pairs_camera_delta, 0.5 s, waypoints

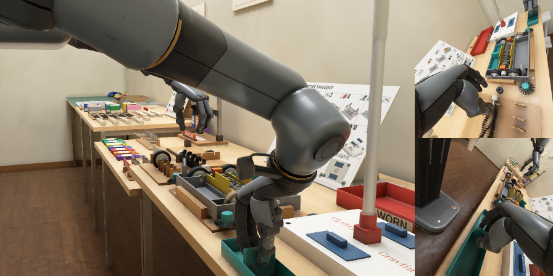R 74 167 630, 1 99 15, -37 -14 92, 23, tips 17 27 123, 25 66 124, 6 67 125, -13 41 60. L -44 -33 1173, 0 99 16, -90 -7 44, 38, tips 17 -20 123, 26 -74 124, 6 -74 124, -13 -40 67. Base. Camera 1130, 0 -99 -16

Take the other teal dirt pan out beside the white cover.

R: position x=+1 y=-59 z=+1 grip=+2 thumb thumb_x=+0 thumb_y=-1 thumb_z=+0 index index_x=+0 index_y=+2 index_z=+0 middle middle_x=+0 middle_y=+1 middle_z=+0 ring ring_x=+0 ring_y=-1 ring_z=+5 | L: position x=+0 y=+0 z=+0 grip=-1 thumb thumb_x=+0 thumb_y=+0 thumb_z=+0 index index_x=+0 index_y=+0 index_z=+0 middle middle_x=+0 middle_y=+0 middle_z=+0 ring ring_x=+0 ring_y=+0 ring_z=+0 | base forward=+0 left=+0 turn_left=+0.0
